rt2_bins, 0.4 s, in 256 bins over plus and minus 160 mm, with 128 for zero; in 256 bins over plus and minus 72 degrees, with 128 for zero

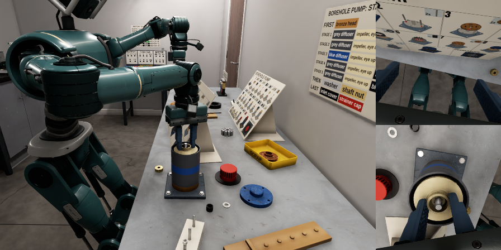R 431 -241 152, -1 0 -100, -93 -37 1, 31. L 404 101 280, 0 0 -100, 0 -100 0, 110. Base. Camera 425 -850 457, 2 93 -37, 100 -1 1

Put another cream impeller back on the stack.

0 128 128 123 128 128 128 194 128 128 128 128 128 128 0 128 128 128
